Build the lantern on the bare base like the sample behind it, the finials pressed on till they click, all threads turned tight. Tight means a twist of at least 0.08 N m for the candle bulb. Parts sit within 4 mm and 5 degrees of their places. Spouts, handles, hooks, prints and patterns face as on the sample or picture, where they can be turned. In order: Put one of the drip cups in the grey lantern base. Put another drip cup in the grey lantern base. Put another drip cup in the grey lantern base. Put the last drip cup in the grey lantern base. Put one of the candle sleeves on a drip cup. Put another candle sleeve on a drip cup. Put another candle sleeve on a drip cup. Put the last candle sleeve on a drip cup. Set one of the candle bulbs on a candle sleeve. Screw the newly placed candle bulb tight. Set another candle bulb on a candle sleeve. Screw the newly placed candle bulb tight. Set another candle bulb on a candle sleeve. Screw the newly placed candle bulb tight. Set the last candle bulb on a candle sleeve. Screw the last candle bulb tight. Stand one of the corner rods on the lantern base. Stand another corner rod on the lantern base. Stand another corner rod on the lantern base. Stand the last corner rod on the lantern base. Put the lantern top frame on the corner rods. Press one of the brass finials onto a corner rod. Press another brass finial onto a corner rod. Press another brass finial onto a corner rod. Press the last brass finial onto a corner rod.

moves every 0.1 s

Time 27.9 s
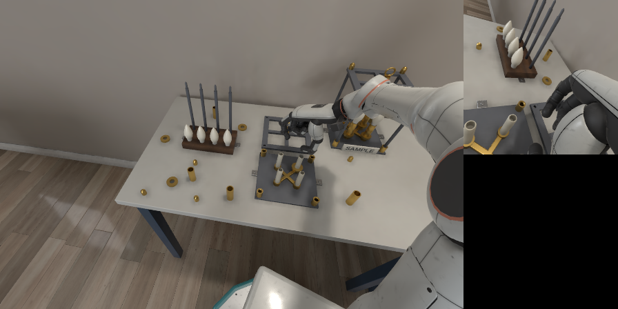C549 R560638384490599495436497577030t523530657i523602658m509561600r486559585l469558578e561537275 E527549

R463507549502509499500m500501504r500501505
R463513548503511499500r500500503l501498504
R463517548503512499500r500500502l501500503
R463519546504512499500m500500501r500499502
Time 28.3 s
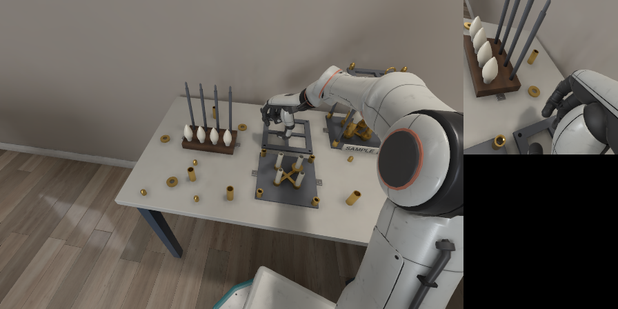C549 R542643408492600496449499586031t523531656i523602659m509562605r486558592l470555583e557543288 E527549

R463520546504512498500
R463520546504511498500
R464521544504509499500
R467522540503506499500
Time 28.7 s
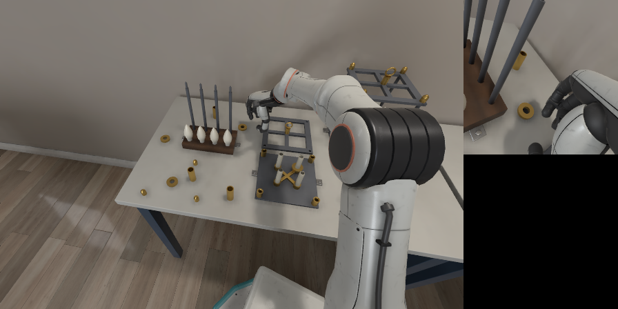C549 R527652428494600500463498593031t523531656i523602659m509562605r486557593l470555584e550553302 E527549

R474520532503503500500
R483517521
R493509510
hold
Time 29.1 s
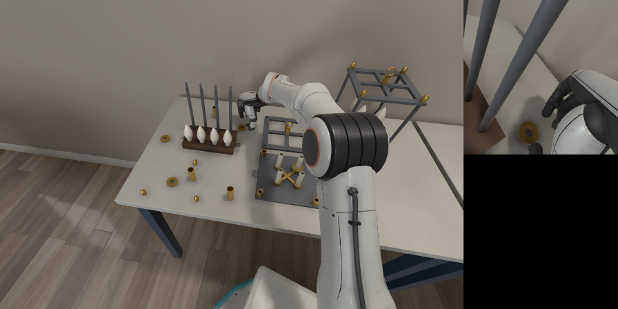C549 R519659438494600501465497594031t523531656i523602659m509562605r486557593l470555584e546562311 E527549

R500499499
hold
R500501499
R498509500500501499500
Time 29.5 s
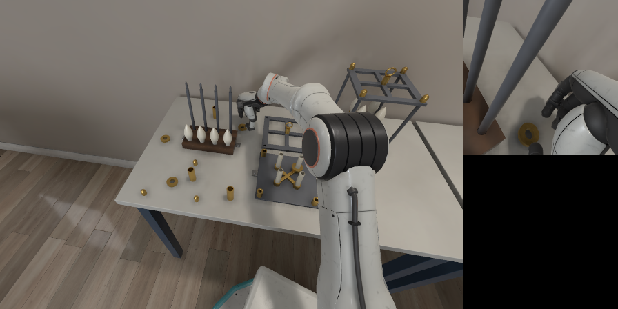C549 R518659438494600502466496594031t523531656i523602659m509562605r486557593l470555584e546562311 E527549

R495518500
R496522499
R499519499501500500500
R500512499
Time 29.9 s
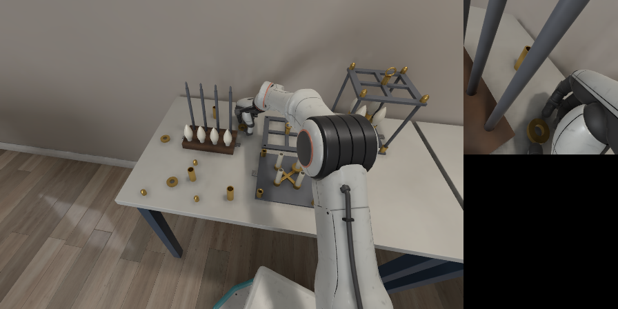C549 R517668439495600502466496594030t523531656i523602659m509562605r486557593l470555584e545565313 E527549

hold
hold
Rt501506499i501495498
R500503499
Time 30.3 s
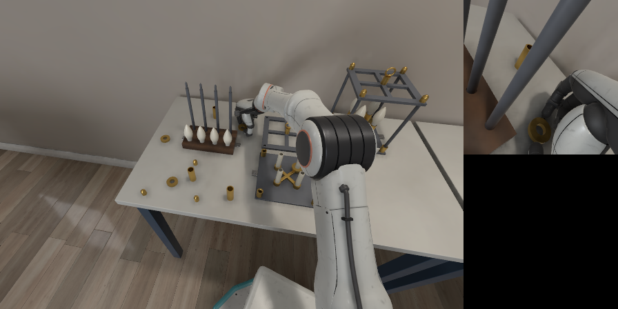C549 R517668439495600502466496594027t523533655i524600657m509562605r486557593l470555584e545565313 E527549

R500503499
Rt500503500i500496499
Rt500505501i500495500
Ri500499500
Rt500501500i500499499
Rt501503499i501496498m500500496r500500497l500501497
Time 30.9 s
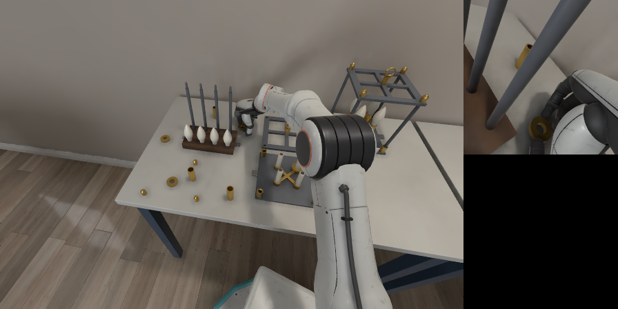C549 R517669439495600502466496594021t523537654i524597657m509562605r486557593l470555584e545565314 E527549

Rt501506498i501492497m500499495r500500496l501500496
Rr500500496l501501496
Rt501508499i501493498m500500495r500500496l501501496
Rm500500495r500500496
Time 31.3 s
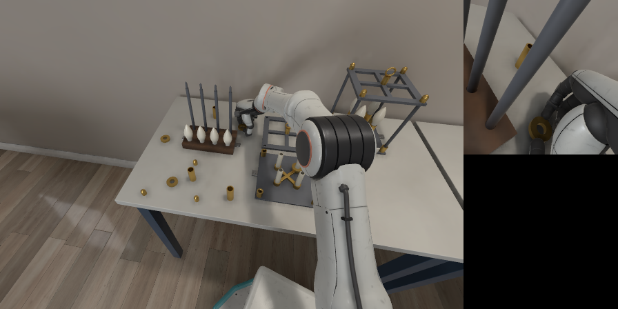C549 R517669439495600502466496594020t524537654i524595656m509561600r486557589l470556580e545565314 E527549

R500500499r500501496l500501497
R501494498m500500496r499501496l500501497
R502487496m500500496r499501496l500501497
R506478488
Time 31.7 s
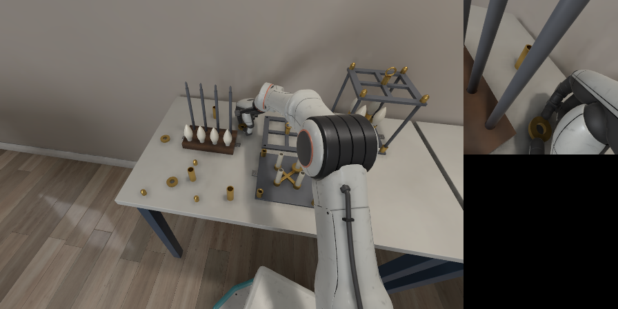C549 R517668438495600502466496594020t524537655i524595656m509562595r486558584l470558576e545564312 E527549

R512473477m500501496r500501497l500501497
R519469465
R523468457499500501500
R525468452m500502499r500502498l500501499
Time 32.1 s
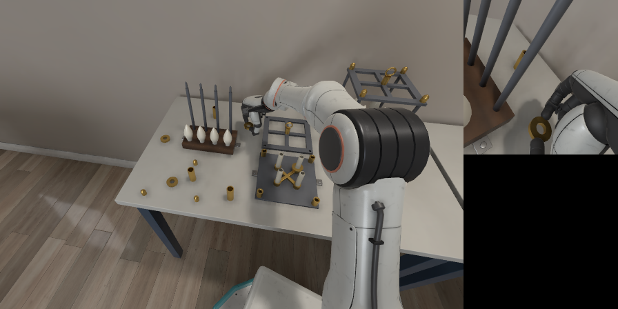C549 R524655425494600503467495594020t524537655i524595656m509563590r486559581l469559573e549550299 E527549

R526469451498500501500
R526470451498499502500
R526472451498499502500
R526475450
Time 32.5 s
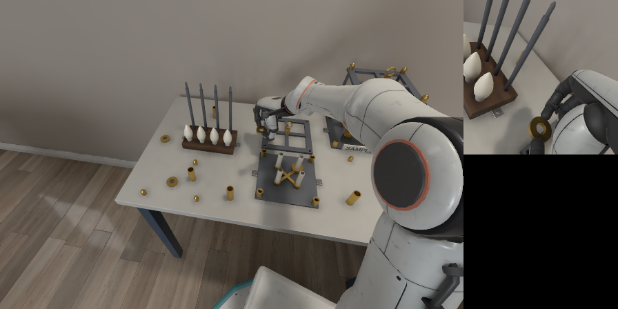C549 R533644407492600504467494594021t524537655i524595656m509564589r486561579l469560572e552538278 E527549

R526480448497500501500
R526491449497499502500
R525503453
R518513467
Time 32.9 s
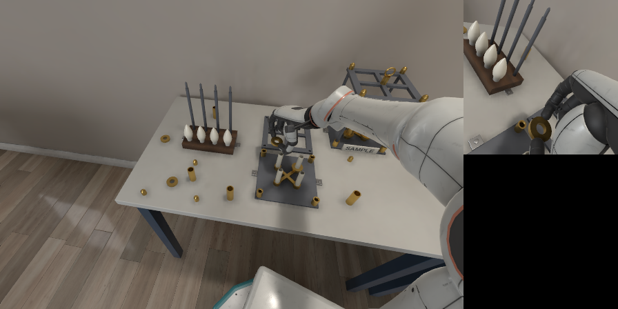C549 R545638383490599503467494594021t524537655i524595656m509564589r486561579l469560572e553533260 E527549

R510517480
R505512491
R502505497
hold
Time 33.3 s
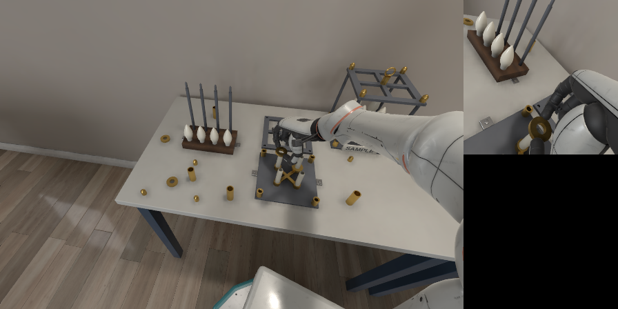C549 R548643378490599501466495594021t524537655i524595656m509564589r486561579l469560572e554533258 E527549

hold
R501501499498500500500
R502503500497500501500
R502504500
